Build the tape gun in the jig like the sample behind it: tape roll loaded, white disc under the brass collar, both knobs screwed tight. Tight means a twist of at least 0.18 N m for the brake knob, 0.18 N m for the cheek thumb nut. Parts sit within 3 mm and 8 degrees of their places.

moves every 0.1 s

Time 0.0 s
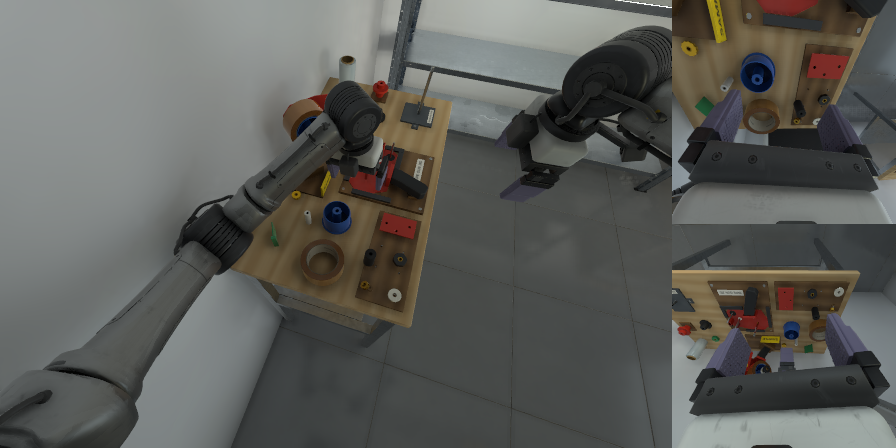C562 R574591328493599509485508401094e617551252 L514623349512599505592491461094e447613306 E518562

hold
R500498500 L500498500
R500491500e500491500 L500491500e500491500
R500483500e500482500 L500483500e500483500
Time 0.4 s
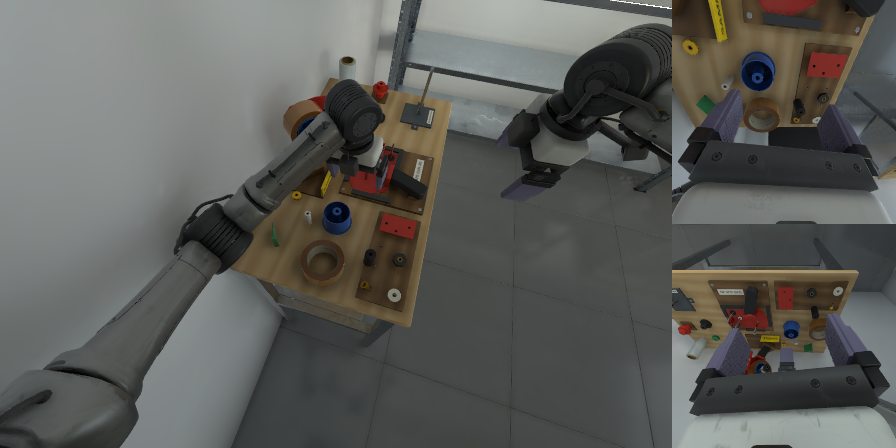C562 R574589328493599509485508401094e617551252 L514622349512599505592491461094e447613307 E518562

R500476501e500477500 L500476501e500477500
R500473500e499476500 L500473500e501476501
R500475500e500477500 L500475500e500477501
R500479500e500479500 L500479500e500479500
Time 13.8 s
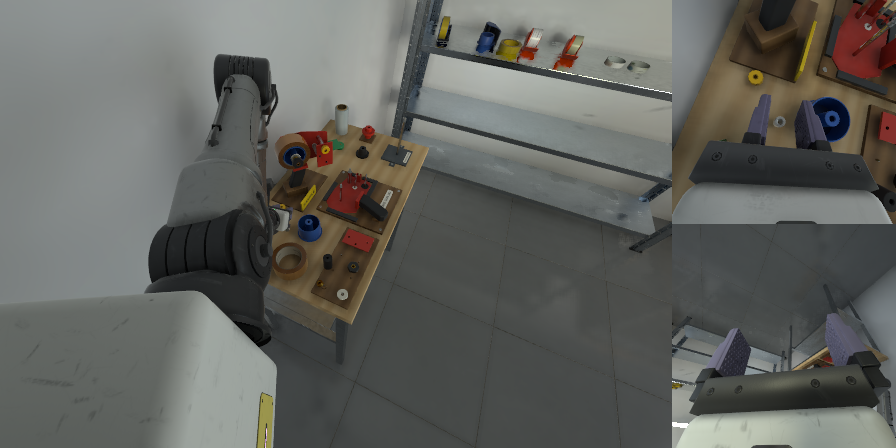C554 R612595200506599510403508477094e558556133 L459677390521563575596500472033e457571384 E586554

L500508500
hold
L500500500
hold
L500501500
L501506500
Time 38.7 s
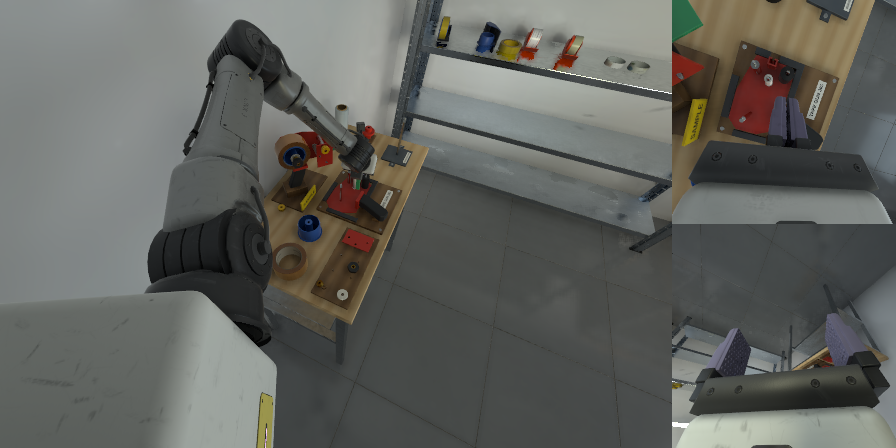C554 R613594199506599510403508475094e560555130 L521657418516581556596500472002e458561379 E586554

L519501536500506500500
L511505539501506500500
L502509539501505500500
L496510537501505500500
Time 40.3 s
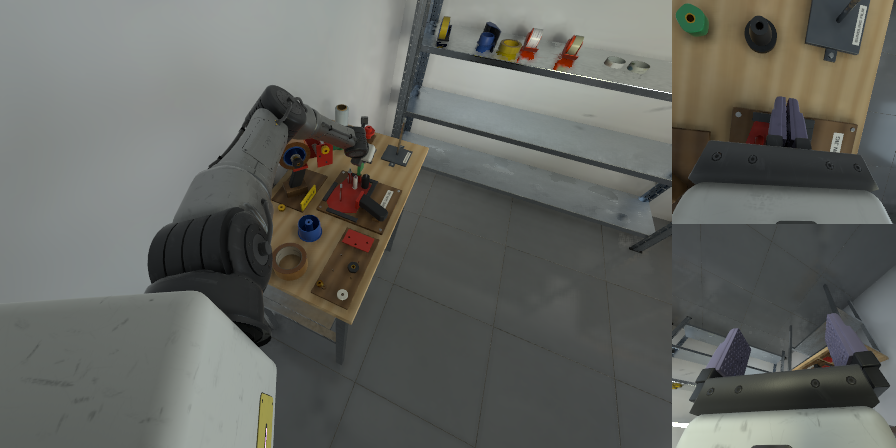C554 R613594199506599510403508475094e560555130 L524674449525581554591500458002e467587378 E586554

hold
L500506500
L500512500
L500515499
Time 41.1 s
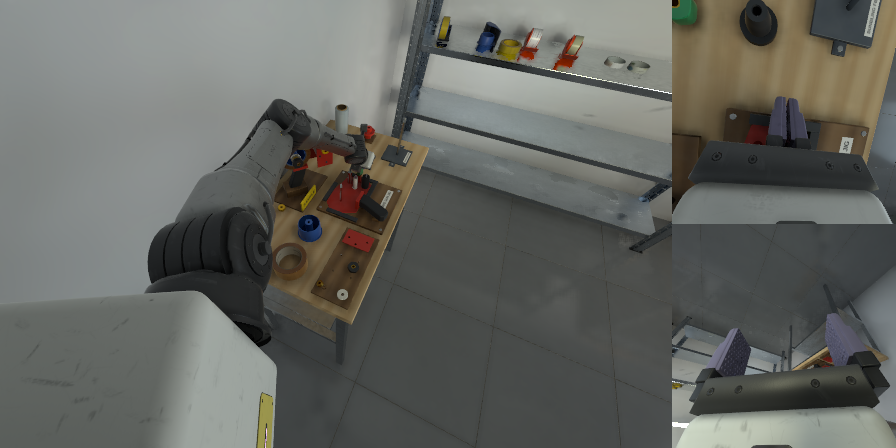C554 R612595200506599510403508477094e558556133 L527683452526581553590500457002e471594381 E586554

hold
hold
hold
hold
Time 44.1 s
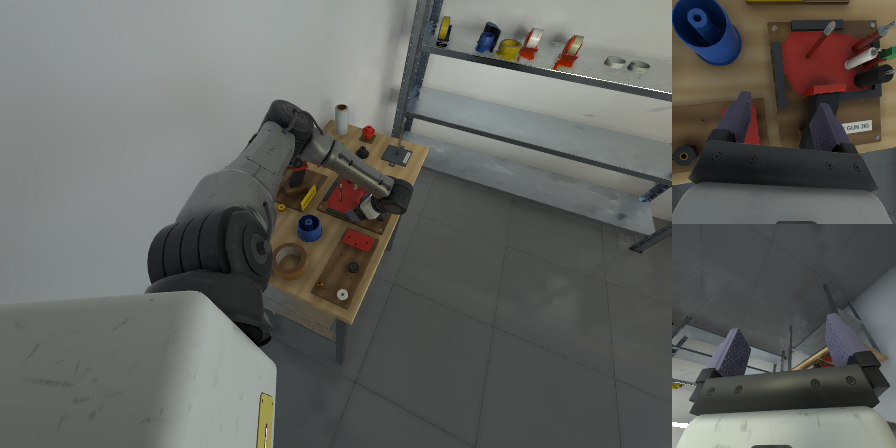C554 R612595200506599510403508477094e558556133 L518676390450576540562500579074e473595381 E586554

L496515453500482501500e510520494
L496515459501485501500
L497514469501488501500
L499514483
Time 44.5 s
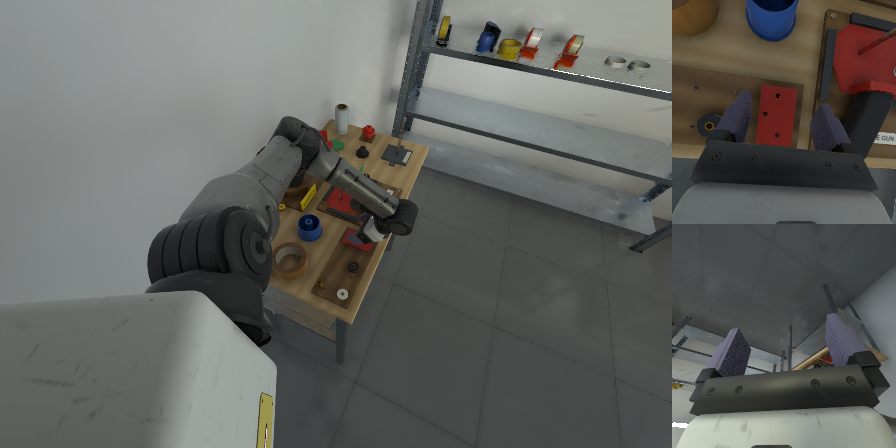C554 R612595200506599510403508477094e558555133 L517681374441575530545499589074e476602378 E586554

L500513494
L500508500
hold
hold
hold
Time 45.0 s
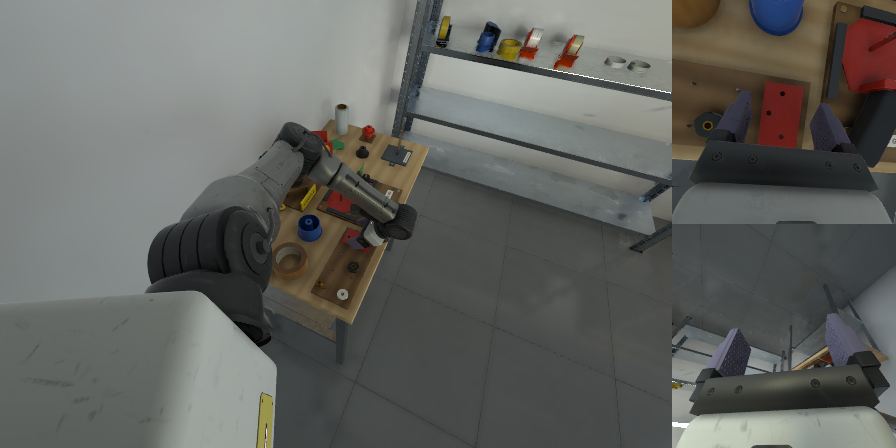C554 R612595200506599510403508477094e558555133 L517684374441575530545500589074e477605377 E586554

L500505500500499500500
L500510501
L500512501
L500511501
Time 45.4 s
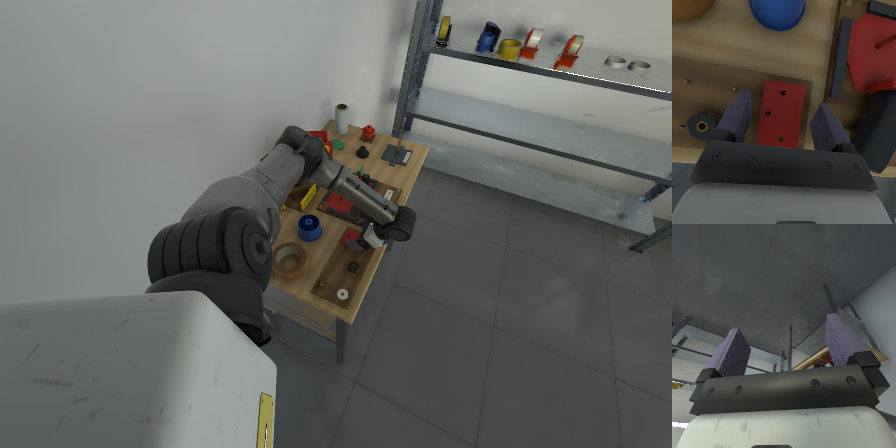C554 R612595200506599510403508477094e558555133 L517688374441575529544500590074e478607376 E586554

L500509500
L500507499
hold
hold
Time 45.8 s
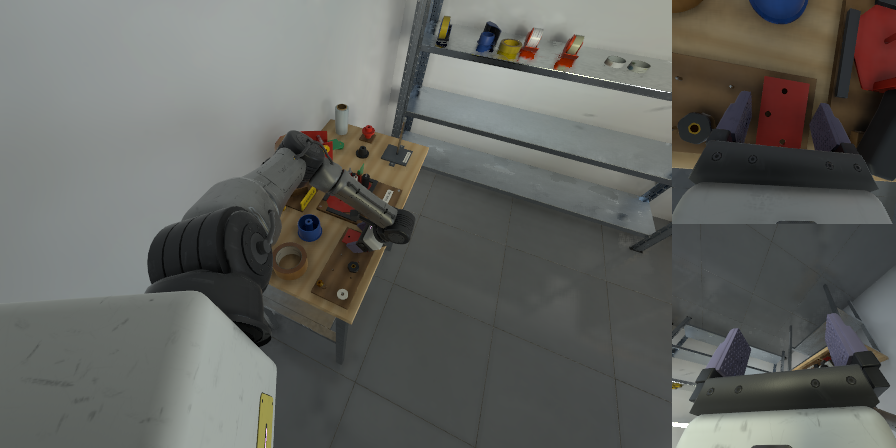C554 R612595200506599510403508477094e558555133 L517691374441575529544500590074e478609375 E586554

L500500501500500500460
L500500500500500500460
L500500500500500500460
hold
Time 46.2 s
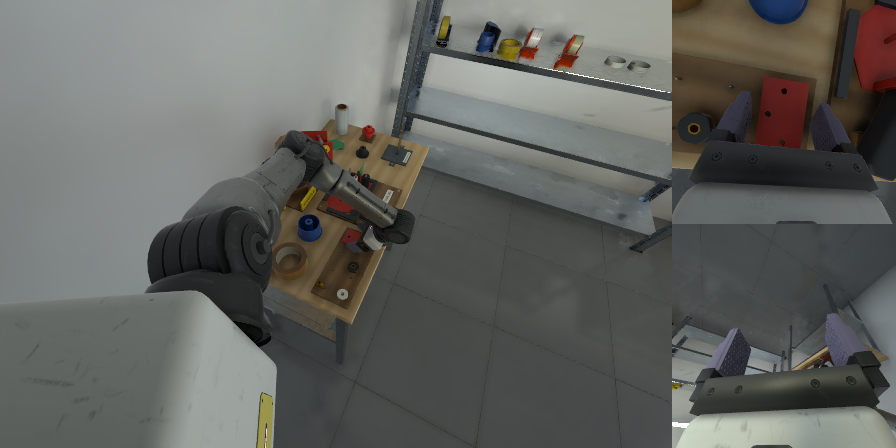C554 R612595200506599510403508477094e558555133 L517691374441575529544500590074e478609375 E586554

hold
L500500500500500500460
L500500500500500500460
L500500500500500500490
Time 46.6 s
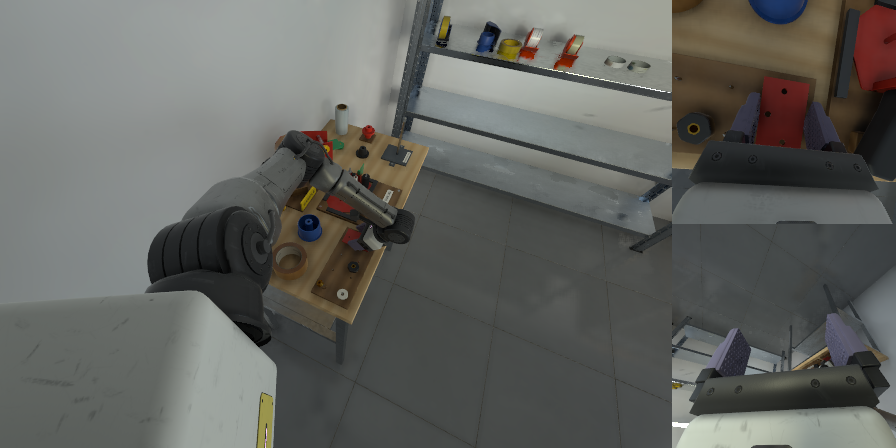C554 R613594199506599510403508475094e560554130 L515690370441575528542500591055e476608371 E586554

L500500500500500500490
L500500500500500500490
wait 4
L501487503500499500500
L502475508500498500500
L505471524500495500500
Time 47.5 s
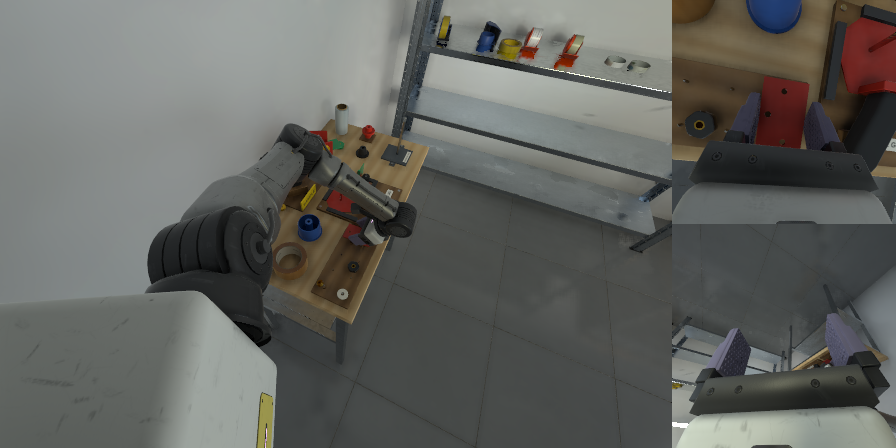C554 R612595201506599510403508477094e558555133 L517684376441576528542500591055e477606377 E586554

L507474539500492500500
L508479549500491500500
L508484552500491500500
L506487553500493500500
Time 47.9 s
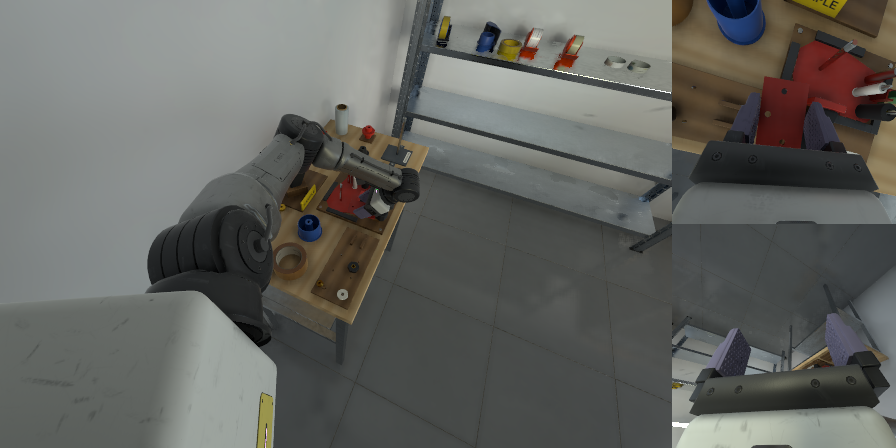C554 R613594199506599510403508475094e560554130 L518675393437575518528500596055e476600374 E586554

L504488554
L501489555501501500500
L499491554501505500500
L497492553500508500500
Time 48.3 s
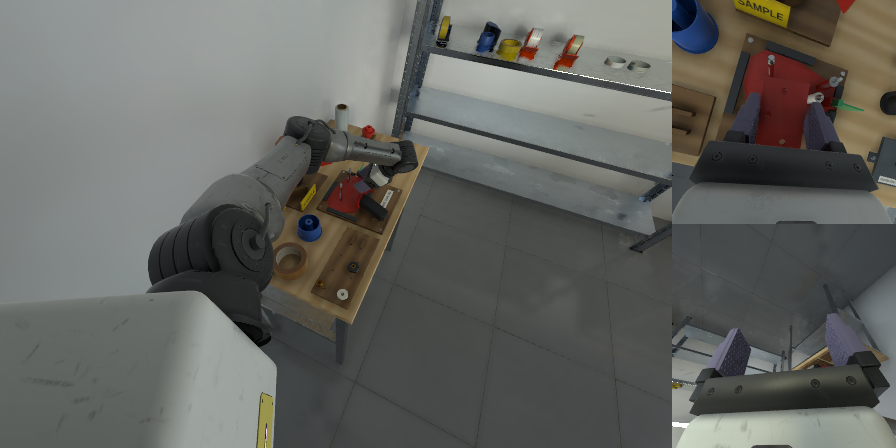C554 R613594199506599510403508475094e560554130 L518670417437576519530500596055e481600373 E586554

L495493550500510500500
L495495544501509500500
L496499536501508500500
L499505520
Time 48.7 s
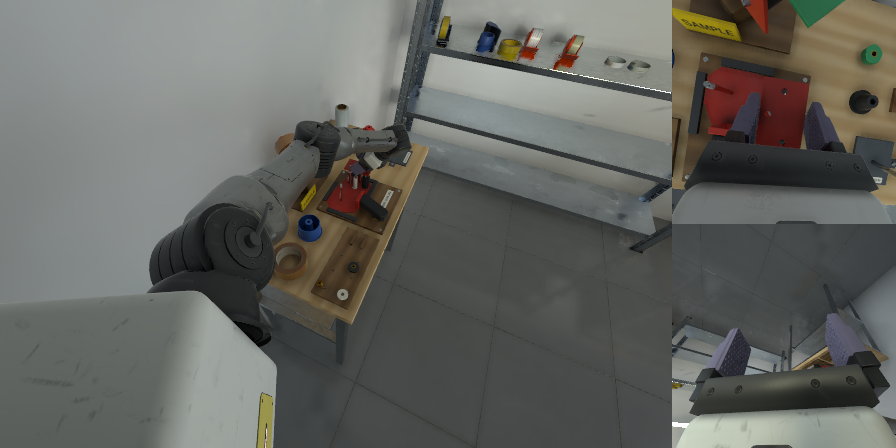C554 R613594199506599510403508475094e560554130 L516669434440576526540501592055e487602372 E586554

L500510507
L501511500
L500510500501501500500
L501511500
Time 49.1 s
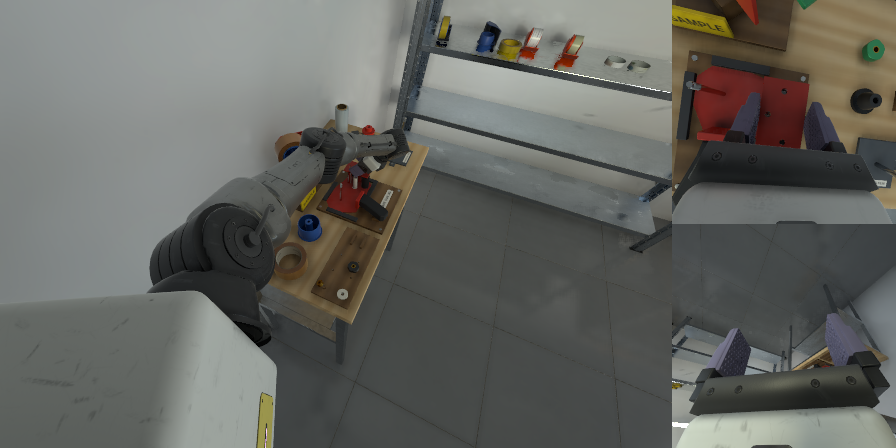C554 R612595201506599510403508477094e558555133 L519674438441575528543500590055e492605374 E586554

L500513500
L500509499
hold
hold
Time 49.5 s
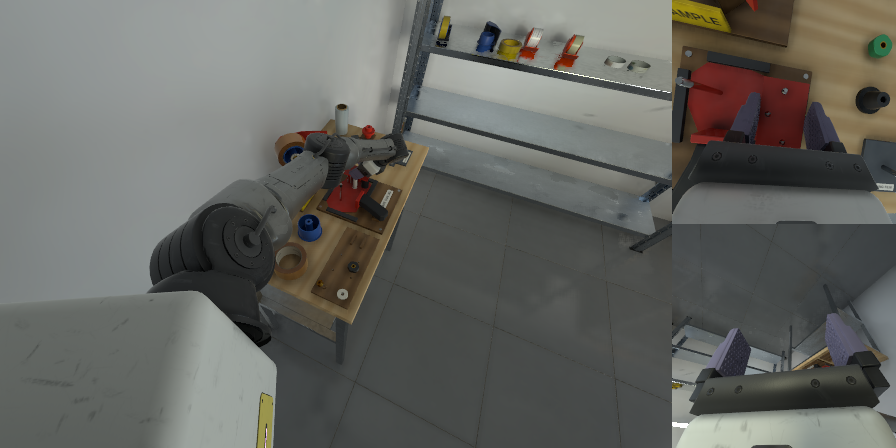C554 R612595201506599510403508477094e558555133 L519677438441575529543500590055e494608372 E586554

hold
L500502500
L500504500500500500512
L501504500
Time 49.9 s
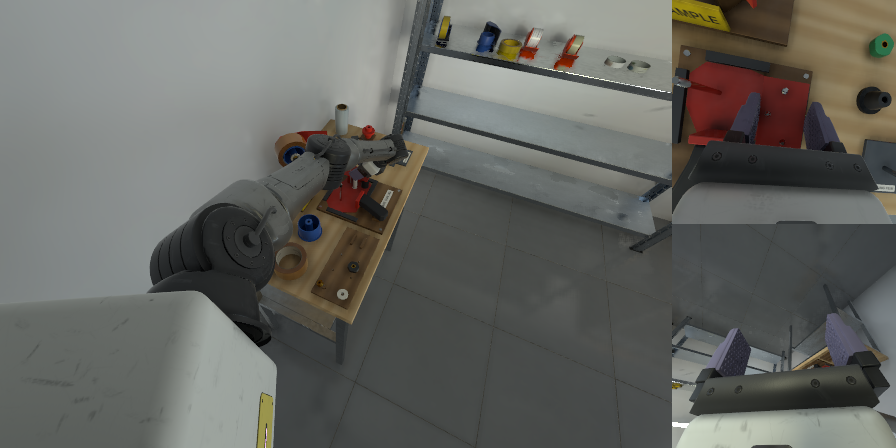C554 R612595200506599510403508477094e558555133 L519678438441576528543500590055e494608372 E586554

hold
L500501500
hold
hold
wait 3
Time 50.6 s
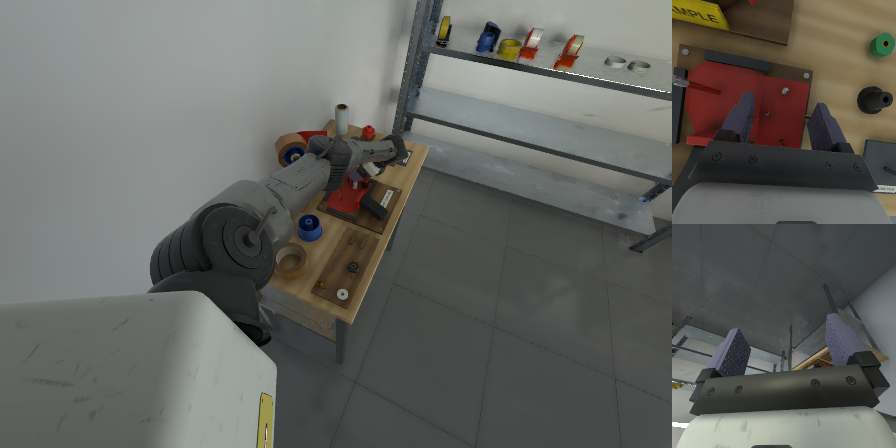C554 R613594199506599510403508475094e560554130 L516677434440575527541500591067e493608367 E586554

L500492500500502501500
L499483500500505501500
L496477500500507500500
L494477498500508500475
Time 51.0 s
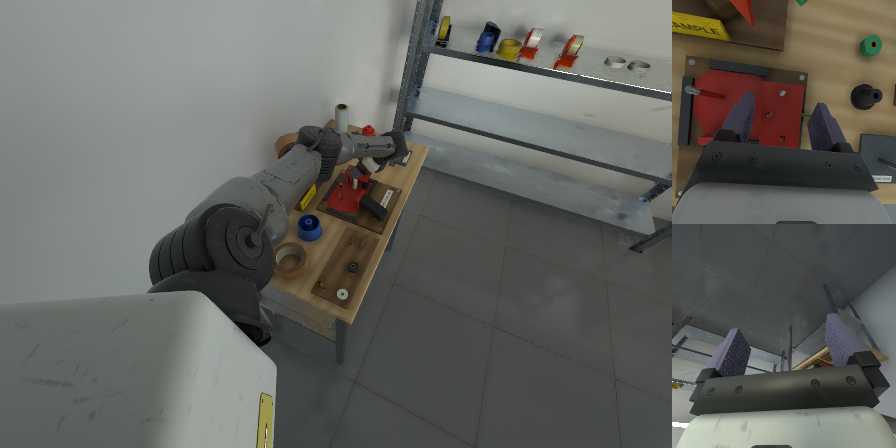C554 R612595201506599510403508477094e558555133 L518672438442575532549500587067e488604376 E586554

L491479495500510501500
L489482493500511501500
L485486491501512501500
L481490489501512501500
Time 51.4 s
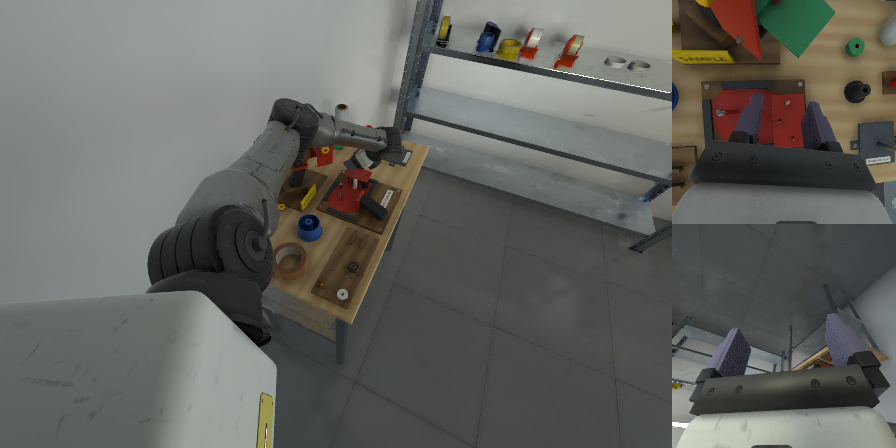C554 R612595200506599510403508477094e558555133 L514665435447574542562500578045e475592381 E586554

L477495486500514501500
L473500484500515500500
L468505481500516500500
L464509478500517501500
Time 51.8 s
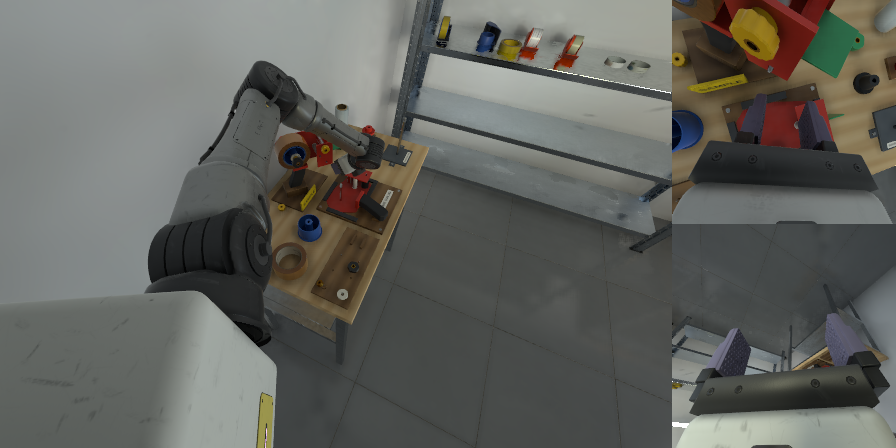C554 R613594199506599510403508475094e560554130 L499663424457573553577499564042e463574379 E586554

L462512477500518501500
L461513478501518501500
L461512480501516501500e493482499
L463511483501515500500
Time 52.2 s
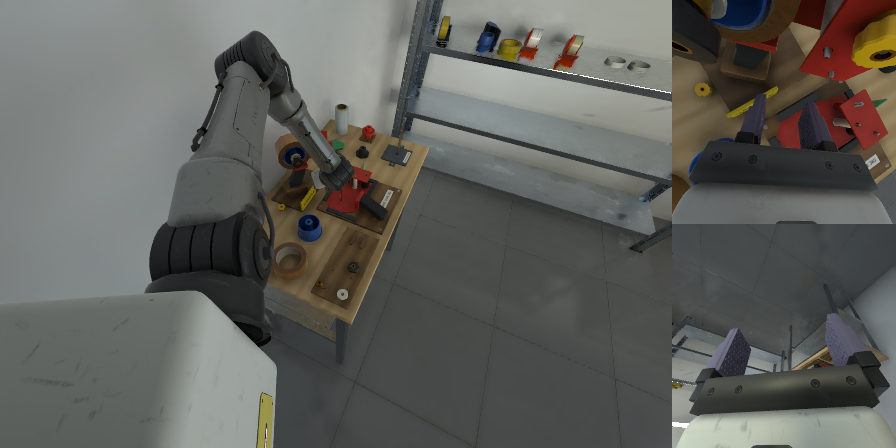C554 R613594199506599510403508475094e560554130 L483668415470571563591500542042e460562379 E586554

L466510487501513500500
L465510489501512501500
L465508491502511501500
L464509494502510501500
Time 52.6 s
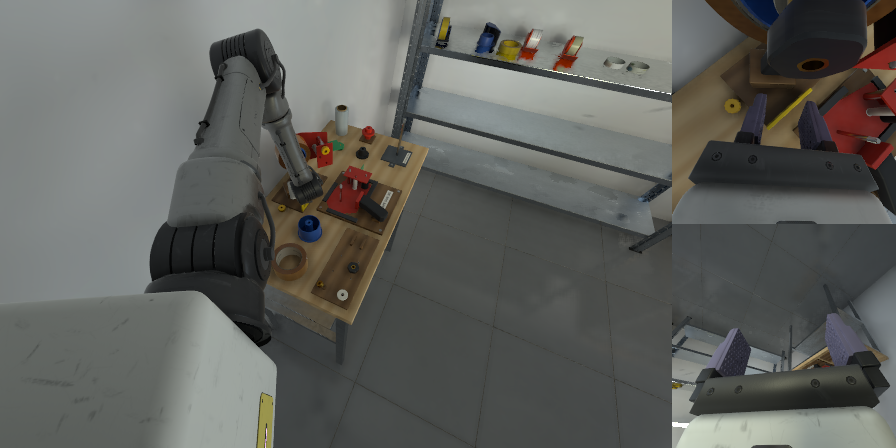C554 R612596200506599510403508477094e558556133 L471674414484570570597500523042e461562383 E586554

L463511496502509500500
L462514497502509500500
L468520497502508501500
L476525498502506501500
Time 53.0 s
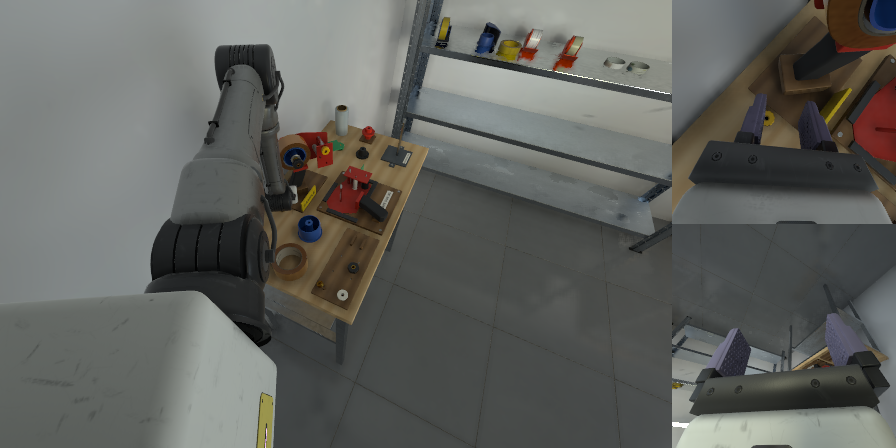C554 R613595199506599510403508475094e560555130 L452680408491568573599500512042e458567379 E586554

L487522498
L496516499
L500508500
hold
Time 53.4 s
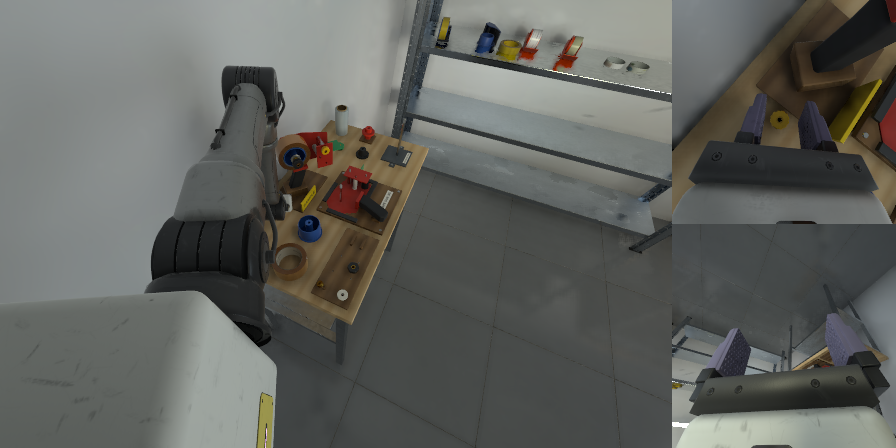C554 R612596200506599510403508477094e558556133 L452688412495567574600500507042e460575384 E586554

L500500500
hold
L501501500
L500505501
L499509502
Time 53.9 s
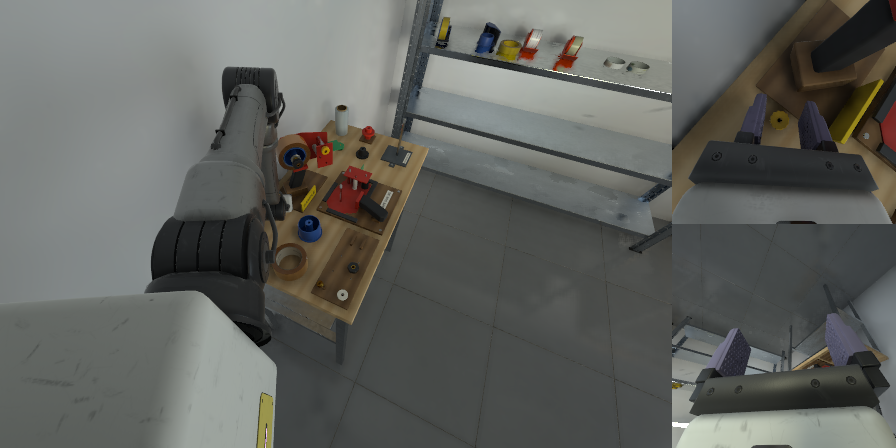C554 R613595199506599510403508475094e560555130 L449688407493567574600500509042e457575379 E586554

L499512501
L500511500
L501509500
L500506501
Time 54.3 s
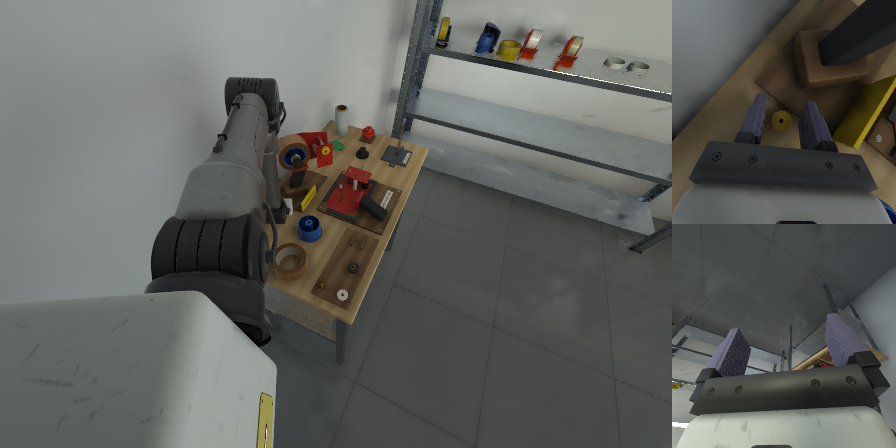C554 R612596200506599510403508477094e558556133 L452693413494567574600500507042e459581383 E586554

L500503500
hold
L500500500500500500460
L500500500500500500460
L500500500500500500460
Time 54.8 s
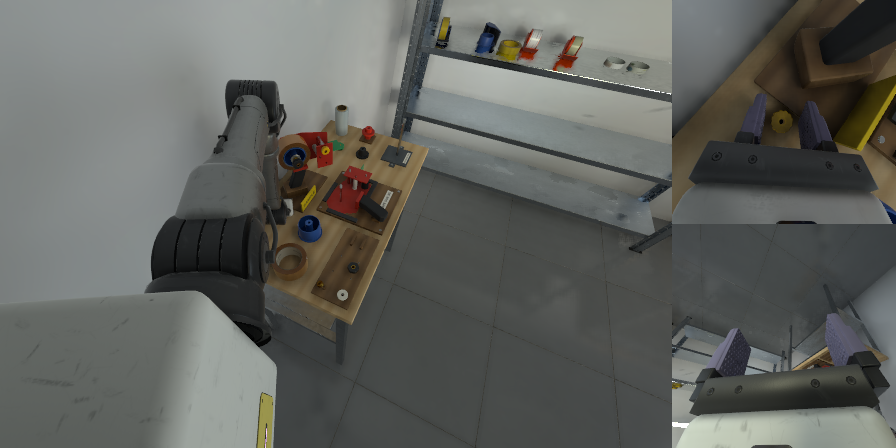C554 R613595199506599510403508475094e560555130 L449693408493567574600500509042e457581378 E586554

hold
hold
L500500500500500500466
hold
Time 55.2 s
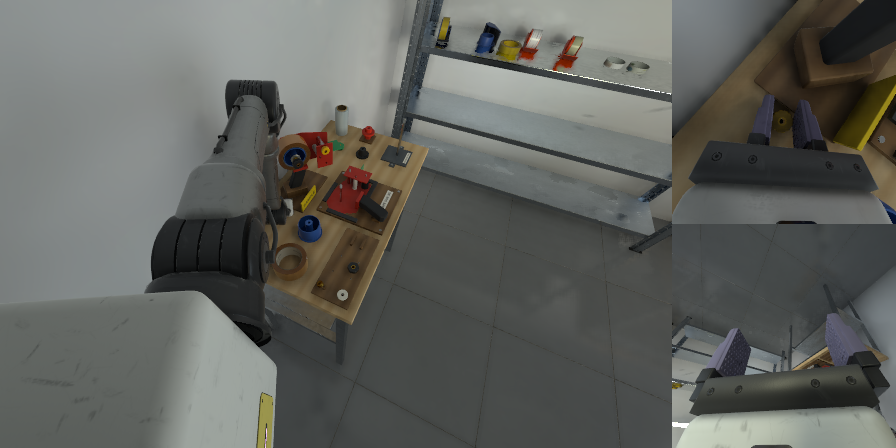C554 R612596200506599510403508477094e558556133 L452694413494567574600500507026e459582383 E586554

hold
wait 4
L502485500500497500500
L505471500500494500500
L513466502500490500500
